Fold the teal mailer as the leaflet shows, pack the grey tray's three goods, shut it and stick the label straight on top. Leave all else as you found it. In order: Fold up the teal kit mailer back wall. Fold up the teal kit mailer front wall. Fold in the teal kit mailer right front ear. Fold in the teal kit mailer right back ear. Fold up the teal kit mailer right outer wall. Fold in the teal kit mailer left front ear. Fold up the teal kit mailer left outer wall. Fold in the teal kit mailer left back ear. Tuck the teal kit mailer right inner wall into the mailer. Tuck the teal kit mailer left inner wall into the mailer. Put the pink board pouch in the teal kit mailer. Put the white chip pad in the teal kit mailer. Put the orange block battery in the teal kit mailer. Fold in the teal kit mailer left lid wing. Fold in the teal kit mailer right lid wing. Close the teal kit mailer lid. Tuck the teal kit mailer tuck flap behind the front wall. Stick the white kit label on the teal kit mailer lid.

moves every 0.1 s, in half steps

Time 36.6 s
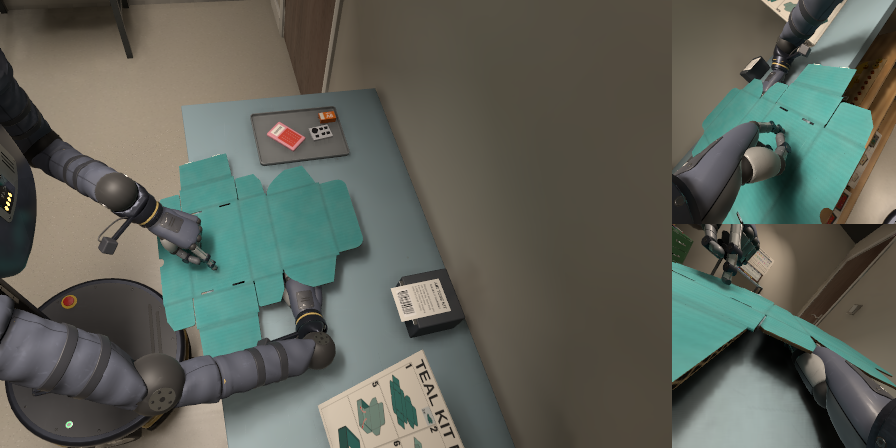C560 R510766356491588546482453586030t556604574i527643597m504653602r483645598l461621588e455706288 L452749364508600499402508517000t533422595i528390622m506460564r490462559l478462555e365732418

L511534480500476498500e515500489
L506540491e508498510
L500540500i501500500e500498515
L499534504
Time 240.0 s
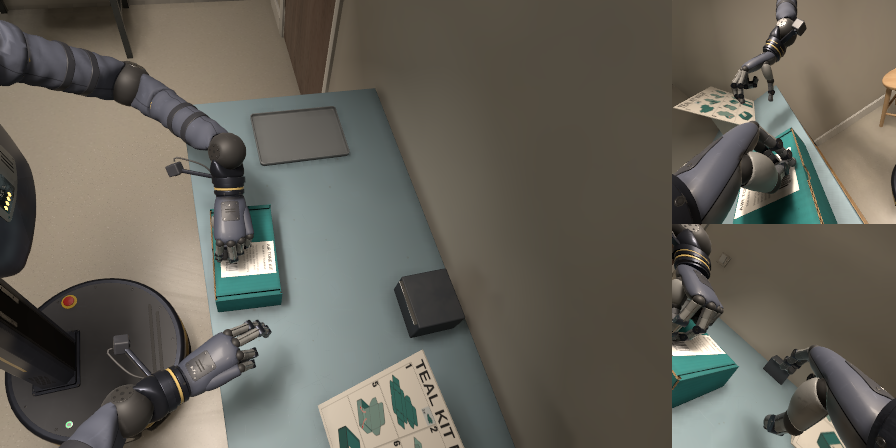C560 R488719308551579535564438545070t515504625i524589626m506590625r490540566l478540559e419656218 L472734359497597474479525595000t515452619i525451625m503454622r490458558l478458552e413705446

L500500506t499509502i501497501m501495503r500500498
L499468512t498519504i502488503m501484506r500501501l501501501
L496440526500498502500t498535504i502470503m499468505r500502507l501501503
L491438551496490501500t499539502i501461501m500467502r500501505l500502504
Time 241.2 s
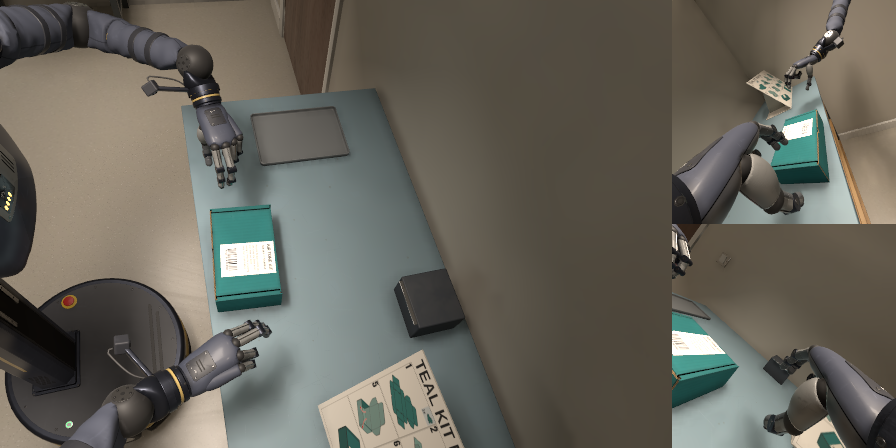C560 R488719308551579535564438545070t515504625i524589626m506590625r490540566l478540559e419656218 L464717403505593464446533577071t514497624i525411626m506410625r490459566l478460559e383693474

L487490577494480500500
L492494547498488501500l501501501
L496496522500494502500
hold
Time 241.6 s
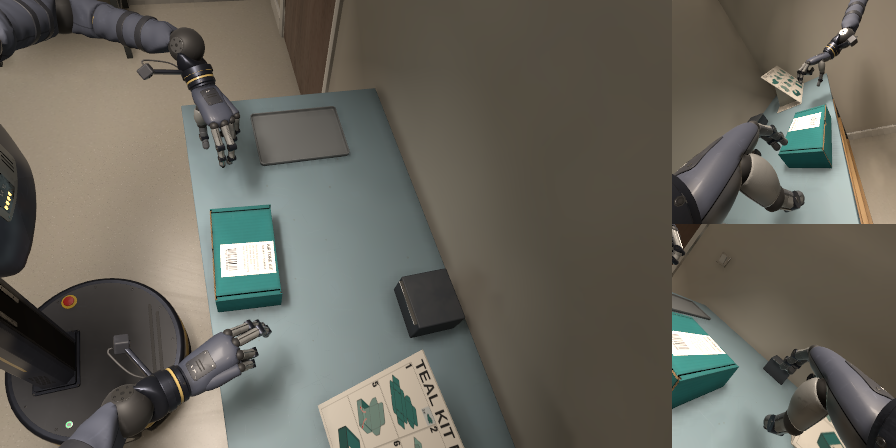C560 R488719308551579535564438545070t515504625i524589626m506590625r490540566l478540559e419656218 L463715412508592463439534572070t515496625i524410626m506411625r490459566l479461560e374688478

hold
L500502500
hold
hold
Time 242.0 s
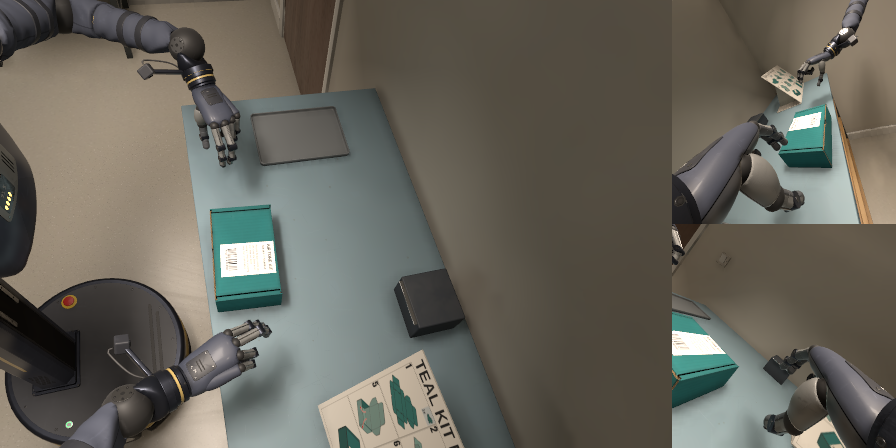C560 R488719308551579535564438545070t515504625i524589626m506590625r490540566l478540559e419656218 L463715412507593463439534572070t515496625i524410626m506411625r490459566l479461560e374688478

hold
hold
hold
hold
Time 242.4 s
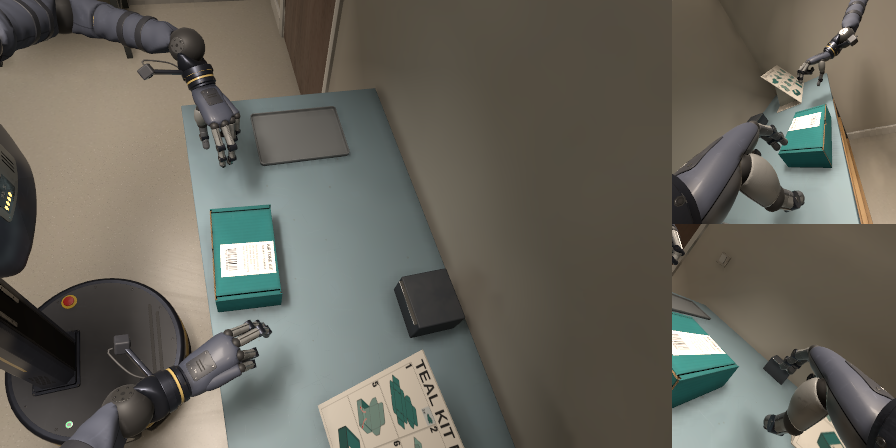C560 R488719308551579535564438545070t515504625i524589626m506590625r490540566l478540559e419656218 L463715412507593463439534572070t515496625i524410626m506411625r490459566l479461560e374688478

done
